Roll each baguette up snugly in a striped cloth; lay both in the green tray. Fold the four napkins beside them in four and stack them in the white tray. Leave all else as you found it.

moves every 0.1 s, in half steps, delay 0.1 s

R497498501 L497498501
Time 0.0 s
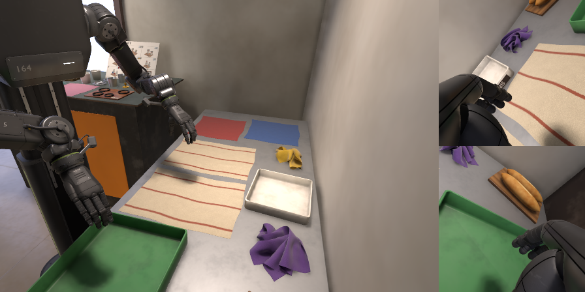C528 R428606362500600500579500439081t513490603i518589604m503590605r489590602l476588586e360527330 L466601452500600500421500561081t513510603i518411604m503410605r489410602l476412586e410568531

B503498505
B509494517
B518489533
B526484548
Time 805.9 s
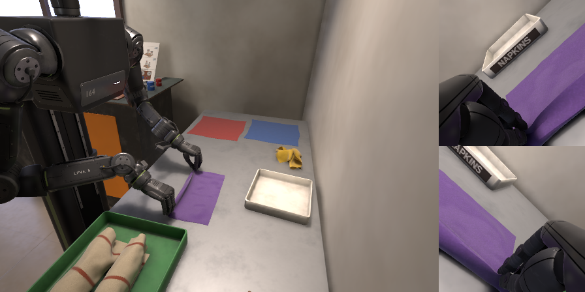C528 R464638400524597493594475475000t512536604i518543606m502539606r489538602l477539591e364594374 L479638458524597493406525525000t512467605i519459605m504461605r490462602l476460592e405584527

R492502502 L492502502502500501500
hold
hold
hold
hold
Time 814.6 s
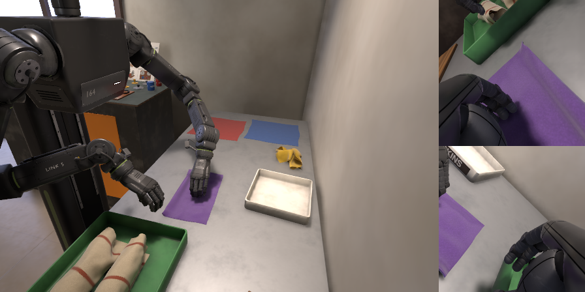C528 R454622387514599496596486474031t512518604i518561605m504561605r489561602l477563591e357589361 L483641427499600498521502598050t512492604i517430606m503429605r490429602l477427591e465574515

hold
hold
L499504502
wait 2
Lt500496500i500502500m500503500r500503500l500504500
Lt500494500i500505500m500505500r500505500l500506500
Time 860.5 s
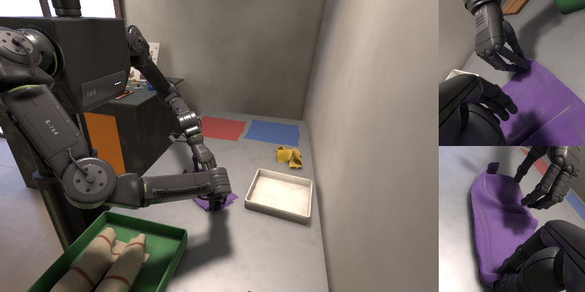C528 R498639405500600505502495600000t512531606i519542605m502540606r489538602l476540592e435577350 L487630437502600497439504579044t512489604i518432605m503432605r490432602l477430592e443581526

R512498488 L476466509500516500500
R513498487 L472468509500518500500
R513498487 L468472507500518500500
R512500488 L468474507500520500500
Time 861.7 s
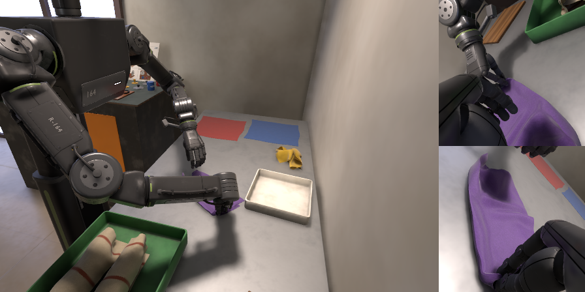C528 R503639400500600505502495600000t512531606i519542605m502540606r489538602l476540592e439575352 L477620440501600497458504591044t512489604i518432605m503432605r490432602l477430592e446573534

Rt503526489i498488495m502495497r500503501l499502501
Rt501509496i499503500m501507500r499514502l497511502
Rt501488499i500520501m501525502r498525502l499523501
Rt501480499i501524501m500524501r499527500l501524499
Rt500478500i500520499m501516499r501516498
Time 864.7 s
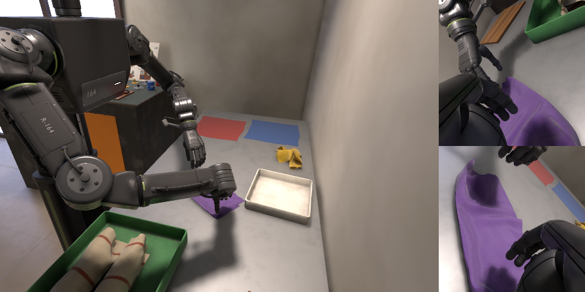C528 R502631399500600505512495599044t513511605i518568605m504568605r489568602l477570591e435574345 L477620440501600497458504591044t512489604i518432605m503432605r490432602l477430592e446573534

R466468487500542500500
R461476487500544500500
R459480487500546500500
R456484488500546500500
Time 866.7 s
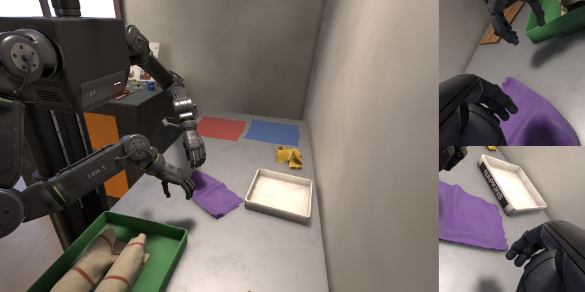C528 R471620396504600501599496511044t513511605i518568605m504568605r489568602l477570591e392588341 L477620440501600497458503591044t512489604i518432605m503432605r490432602l477430592e446573534

R463500515500546500500e400556666
R461502512499546502500e393544685
R461504507496542502500e415522656
R466504506496534502500e441506616
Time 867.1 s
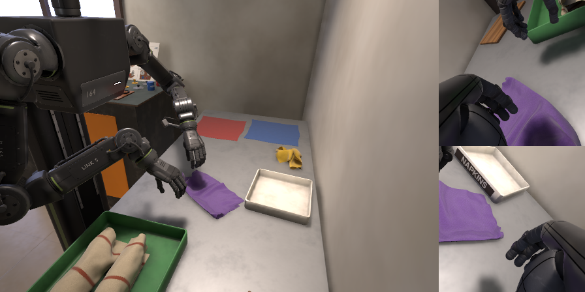C528 R466619398505600501599496484044t513511605i518568605m504568605r489568602l477570591e378596362 L477620440501600497458503591044t512489604i518432605m503432605r490432602l477430592e446573534

R477504503497524501500e463500578
R486502504499516502500e477498551
R492500502499510502500
hold
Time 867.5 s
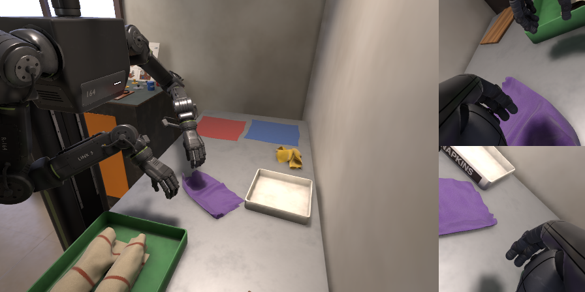C528 R461620399504600499595496468044t513511605i518568605m504568605r489568602l477570591e370597378 L477620440501600497458504591044t512489604i518432605m503432605r490432602l477430592e447573534

hold
hold
hold
R498500499 B500504500
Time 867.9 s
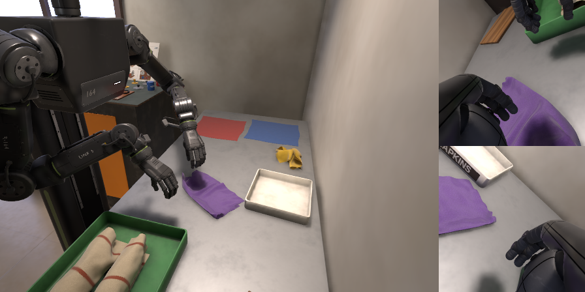C528 R461620399503600499594497466044t513511605i518568605m504568605r489568602l477570591e370597380 L477620440501600497458504591044t512489604i518432605m503432605r490432602l477430592e446573534

B502515500
B504529500
R502500508498500499500 B505541500
B505547500
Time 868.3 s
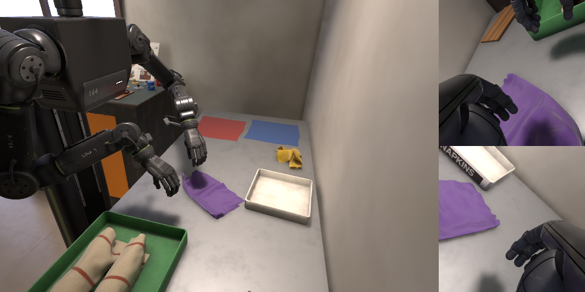C528 R463620403503600500594497466044t513511605i518568605m504568605r489568602l477570591e372597386 L479619444502600497458503591044t512489604i518432605m503432605r490432602l477430592e449573540

B505546501
R497498498 B505539501
B504526500
B501511500
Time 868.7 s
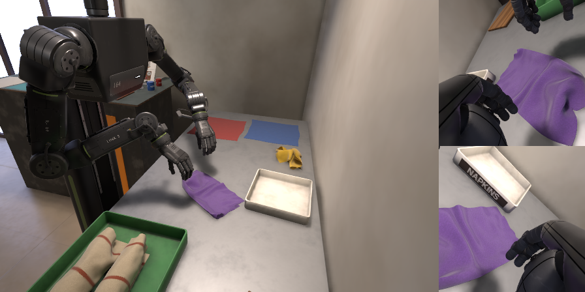C528 R471620424503600498594496466044t513511605i518568605m504568605r489568602l477570591e379597403 L487620465501600496458504590044t512489604i518432605m503432605r490432602l477430592e456573558

hold
hold
hold
hold
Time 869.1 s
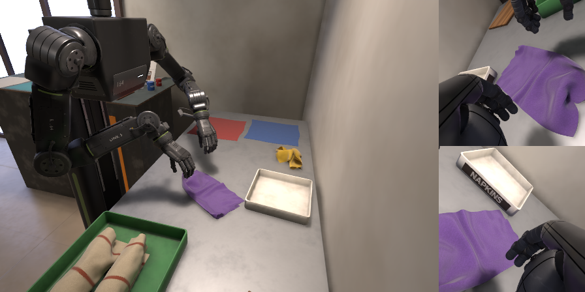C528 R471620425504600499594496466044t513511605i518568605m504568605r489568602l477570591e380596406 L487619466502600497458503591044t512489604i518432605m503432605r490432602l477430592e457573560

hold
hold
hold
hold
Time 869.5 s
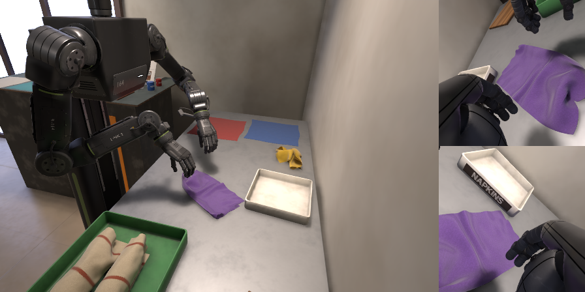C528 R472620426503600498594496466044t513511605i518568605m504568605r489568602l477570591e380597406 L488620467501600497458504591044t512489604i518432605m503432605r490432602l477430592e457573561

R501500498t500505500i500495500m500495500r500496500l500495500 L496502495t500495500i500505500m500505500r500505500l500505500
R505500499500498500500 L496506495500502500500
R514502499500496500500t500501500i500499500m500500501 L493514491500504500500t500498500i500501500m500501500
R521504496500492500500t500507499i500496499m500499500 L489520487500508500500t501490499i500504500m500502500r500501500
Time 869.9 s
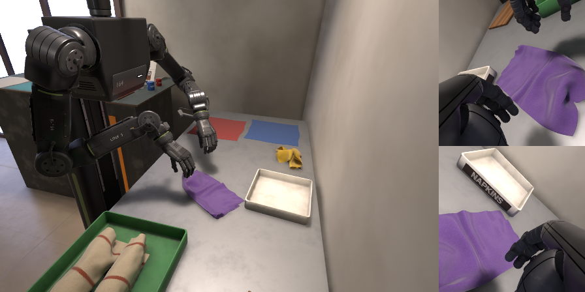C528 R472620426503600499594496466037t513514605i518564606m504564605r489565602l477566591e381597406 L488620466501600497458504591037t512486604i518436605m503436605r490436602l477434592e457573560

R530506497500490500500t500501500i500499500 L486528480500510500500t500497500i500502500m500501500
R536508494500488500500t500506499i500496499m500497499 L484534476502512501500t501490498i500507499m500504499
R541508494501488498500t500498500i500501500m500499500 L483540474502512501500t500504500i500499500m500501500
R544508493501486498500 L481544473503514499500
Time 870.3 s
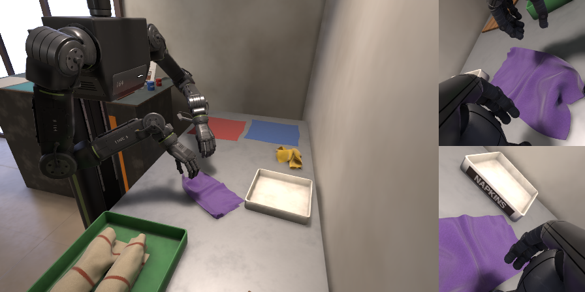C528 R476621425503600498596497471032t513518604i518562605m504563605r489564602l477565591e385598405 L486624464501600497463503593028t513479604i518440605m503438605r490437602l477435592e457575558

R542508495501486498500 L480544474501514498500m500499501
R540508496500488500500 L482542475500512500500
R533506496500490500500 L484538479500510500500
R525504496500492500500 L489536484500508500500
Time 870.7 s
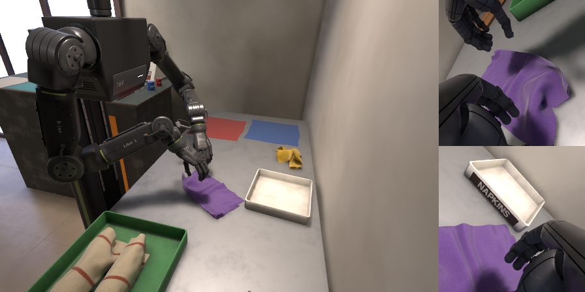C528 R484622424503600499598496479034t513516604i518563605m504563605r489564602l477565591e392599402 L483632459501600498470502595034t513484604i518438605m503438605r490437602l477435592e457579554

R518502497501494498500 L490532489
L492530493500504500500
R504500498 L496526495
L497524498
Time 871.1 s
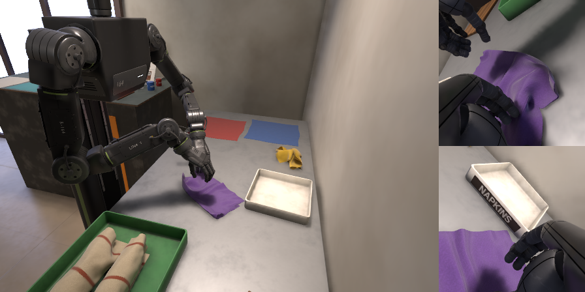C528 R488623424504600499598496482034t513516604i518563605m504563605r489564602l477565591e395599401 L482638457501600498474502596034t513484604i518437605m503437606r490437602l477435592e456581551

L498520499
L498516499
L498510499
L497508501
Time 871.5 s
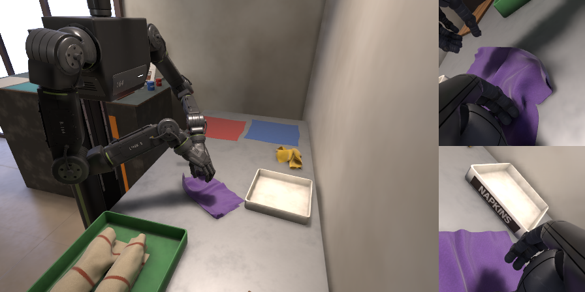C528 R488623424504600499598496482034t513516604i518563605m504563605r489564602l477565591e395599401 L482641457500600498474502597034t513484604i518437605m503437606r490437602l477435592e456582550

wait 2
Lm500499500
hold
Lt500500501
hold
Lt500496500i500505500m500505500r500505500l500505500
Lt500495500
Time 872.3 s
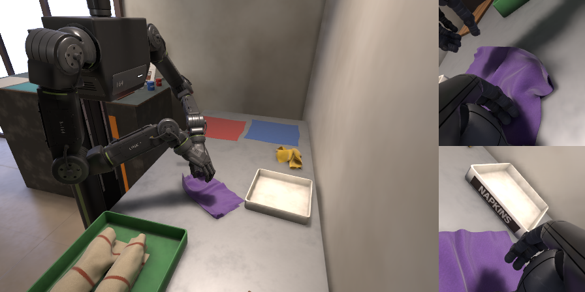C528 R488623424504600499598496482034t513516604i518563605m504563605r489564602l477565591e395599401 L482642457501600498474503597034t513484605i518437605m503437605r490437602l477436592e456582550

Lt500495500i500505500m500505500r500505500l500505500
Lt500495500i500505500m500505500r500505500l500505500
Lt500495500i500505500m500505500r500505500l500505500
Lt500495500i500505500m500505500r500505500l500505500
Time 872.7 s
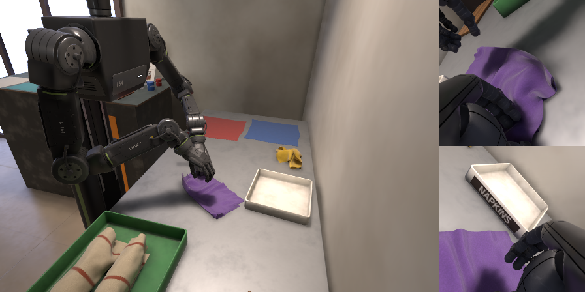C528 R488623424504600499598496482034t513516604i518563605m504563605r489564602l477565591e395599401 L482642457501600497474503597022t512479605i517444605m503444605r490444602l477443592e456582550

Lt500495500i500505500m500505500r500505500l500505500
Lt500495500i500505500m500505500r500505500l500505500
Lt500495500i500505500m500505500r500505500l500505500
Lt500495500i500505500m500505500r500506500l500505500
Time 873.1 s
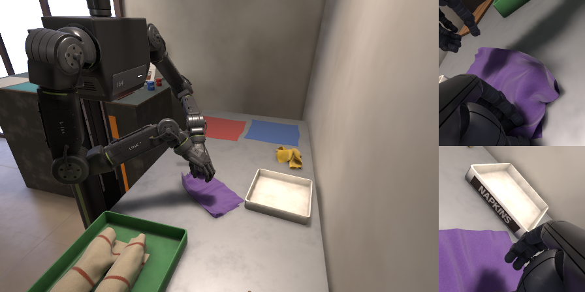C528 R488623424504600499598496482034t513516604i518563605m504563605r489564602l477565591e395599401 L482642457501600497474503597010t512473605i517450605m503451605r490451602l477449592e456582550

Lt500495500i500504500m500505500r500506500l500505500
Lt500494500i500504500m500505500r500506500l500505500
Lt500494500i500504500m500505500r500506500l500505500
Lt500492500i500505500m500505500r500505500l501505500
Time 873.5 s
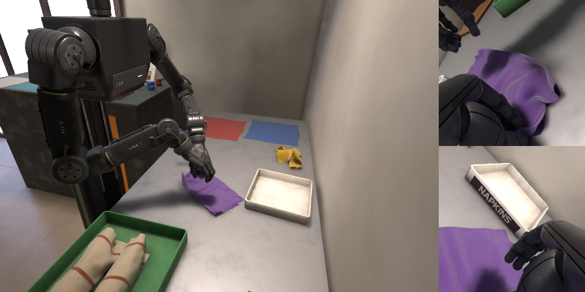C528 R488623424504600499598496482034t513516604i518563605m504563605r489564602l477565591e395599401 L481642457501600497474503597001t512469605i518455605m503456606r490458603l476455592e456582550

Lt500491499i500506499m500506499l501504500
Lt500495498i500506498m500501499
Lt501483495i499508497m501506498
Lt502474491i498513495m501508497
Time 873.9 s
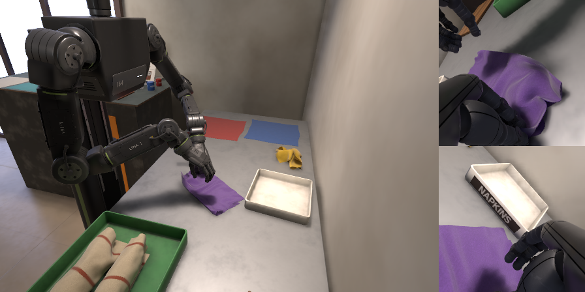C528 R488623424504600499598496482034t513516604i518563605m504563605r489564602l477565591e395599401 L482642457501600498474503597000t512469606i518456606m503458606r490462603l477460592e456582550

Lt504467486i498516493m501510495
hold
Lt504468486
hold
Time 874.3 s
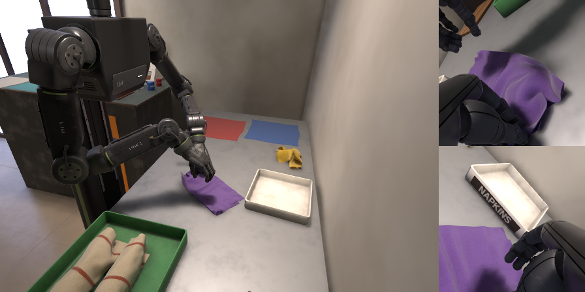C528 R488623424504600499598496482034t513516604i518563605m504563605r489564602l477565591e395599401 L482642457501600497474503597000t513467606i518456606m504458606r490462603l477460592e456582550

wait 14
L496506502
L496504502
L492498505
L490494508
R502500501 L488488512
R504500500500498500500 L487482513
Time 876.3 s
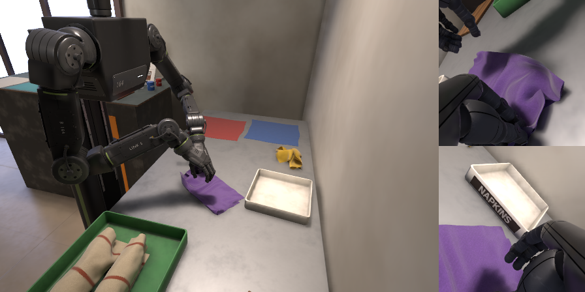C528 R488623424504600499598496482034t513516604i518563605m504563605r489564602l477565591e395599401 L481641458500600498474502597000t513466606i518456606m505458607r490462603l477460592e455582551

R511504502 L486482515
R518506501500496500500 L484484516500502500500
R525508501500496500500 L483488518
R531508502500494500500 L483492518500502500500
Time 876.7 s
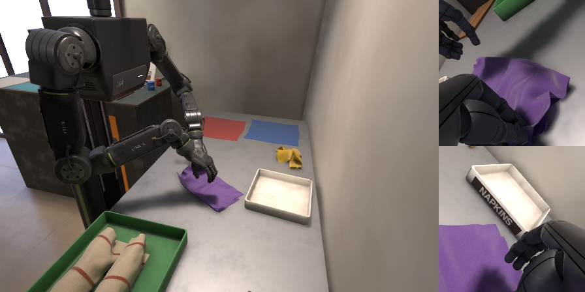C528 R490624424504600499599496484034t513516604i518563605m504563605r489564602l477565591e397599401 L479638460501600498474502597000t513466606i518456606m505458607r490462603l477460592e454580554

R536510502500494500500 L480494518500502500500
R538512502500494500500 L480496518
R538512502501494498500e538498490 L480496518500504500500
R537510501501494498500e540496479 L483496518
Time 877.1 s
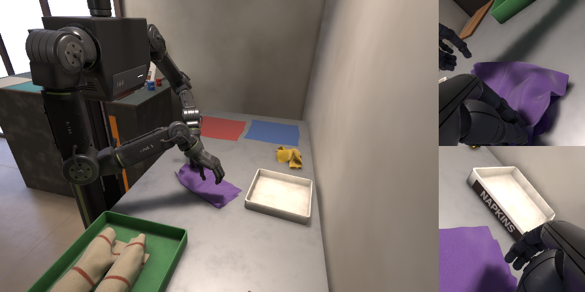C528 R497626424503600499599497487034t513516604i518563605m504563605r489564602l477565591e403599401 L476637463501600498475502597000t513466606i518456606m505458607r490462603l477460592e453578557

R532510500501494498500e539494474 L485496514
R526508499e534494474 L487498511
R519506500500496500500e529494475 L490498508502502501500
R512504500e522494478 L491498507
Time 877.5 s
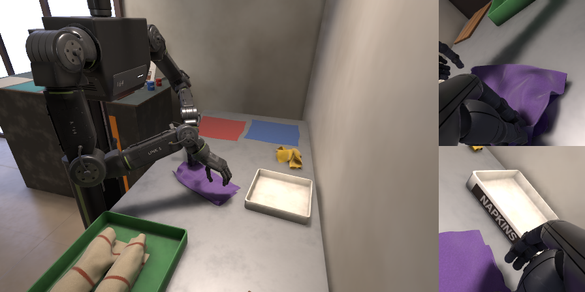C528 R502628425504600500599496490034t513516604i518563605m504563605r489564602l477565591e409598397 L474637466500600498477503597000t513466606i518456606m505458607r490462603l477460592e452576560

R505502499e514496485
hold
L497500501
hold
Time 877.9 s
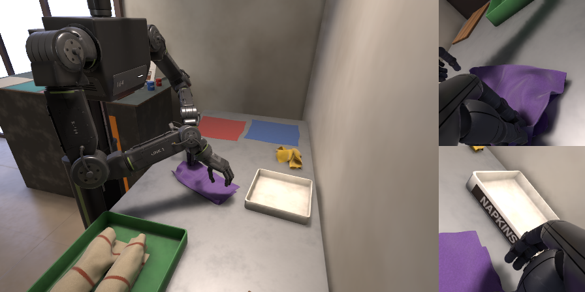C528 R504628425503600500600497491034t513516604i518563605m504563605r489564602l477565591e412598394 L473637467500600498478502597000t513466606i518456606m505458607r490462603l477460592e452575560

hold
R501500503e505498496
R504502505e511496493
R508506510500502500500e518496492
R512510514e523496497
R517514522500504500500e526498511
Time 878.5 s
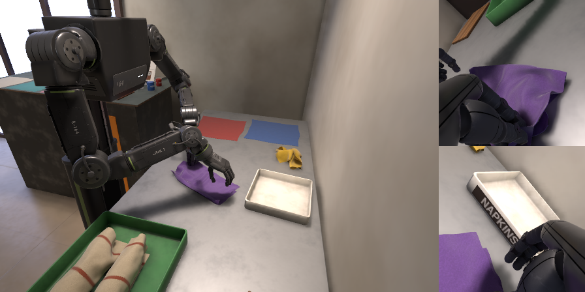C528 R505629426503600500600497491034t513516604i518563605m504563605r489564602l477565591e413597394 L473637467500600498478502597000t513466606i518456606m505458607r490462603l477460592e452575560

R523516528502506501500e528498523
R527518532502506501500
R528518535500506500500
R530520536500506500500
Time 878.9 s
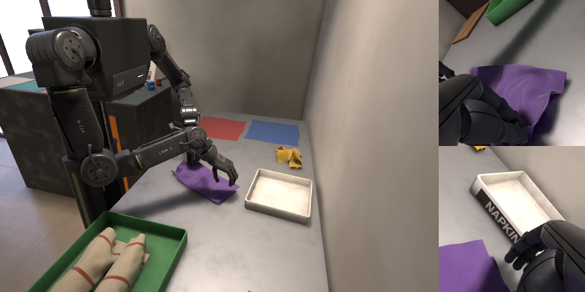C528 R508632430503600500599497488034t513516604i518563605m504563605r489564602l477565591e418597396 L473637467500600498478502597000t513466606i518456606m505458607r490462603l477460592e452575560

R528520535500506500500
R523522528500506500500
R519520523
R513522517501504498500
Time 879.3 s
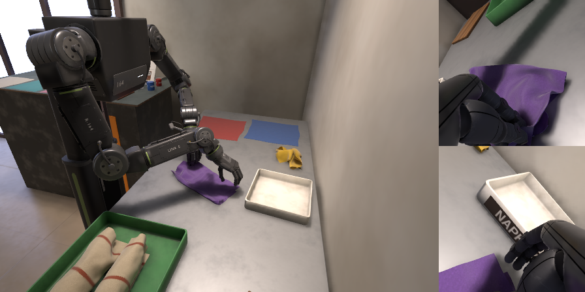C528 R513635436502600500599498485034t513516604i518563605m504563605r489564602l477565591e423596403 L473637467500600498478502597000t513466606i518456606m505458607r490462603l477460592e452575560

R509522512
R503522506
R502520501
R498518499
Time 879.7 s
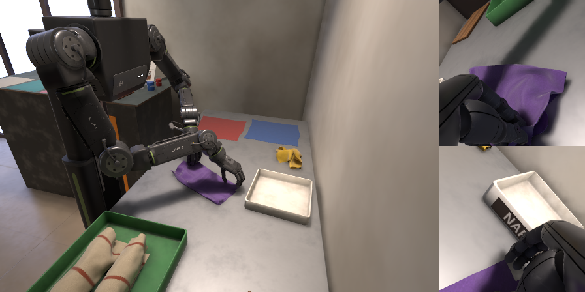C528 R516639438502600500598498483034t513516604i518563605m504563605r489564602l477565591e425596406 L473637467500600498478502597000t513466606i518456606m505458607r490462603l477460592e452575560

R498514499
R498510499
R498506499
hold
